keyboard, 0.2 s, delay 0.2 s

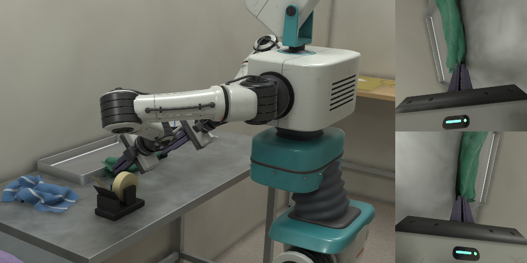R -93 590 1785, -72 63 28, -53 -77 36, 3. L -222 590 1596, -53 63 57, 53 77 -36, 3. Base. Camera 1446, 1 28 96, 100 -3 0

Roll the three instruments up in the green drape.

R> d3 f4 s1 x3 L> d1 f2 s3 z3
